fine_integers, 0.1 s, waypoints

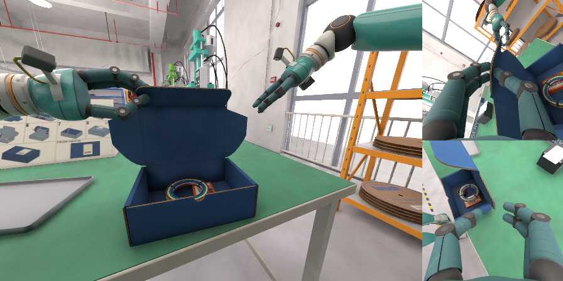R 584 -221 235, 21 68 -70, 95 -31 -2, 36, tips 0 -27 145, 12 26 146, -12 26 146. L 524 80 258, 37 -93 5, -47 -23 -85, 2, tips 0 9 145, 12 -10 147, -12 -9 147. Base. Head -9 14. Camera 199 -15 237, 96 -15 -24, -16 -99 0
58378,-22054,23517,-20608,-14742,-8361,3602,0,-2722,14537,1152,2609,14640,-1151,2571,14644,52438,7983,25779,9356,-18702,21798,152,0,914,14480,1151,-977,14674,-1151,-920,14688,0,0,0,-1576,2451

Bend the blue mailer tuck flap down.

58385,-21730,23131,-20555,-14741,-8476,3642,0,-2776,14536,1151,2547,14639,-1151,2555,14647,51630,10342,25602,9291,-18708,21789,1006,0,1366,14478,1152,-1409,14668,-1152,-1454,14682,-1,-15,-1,-1490,2490
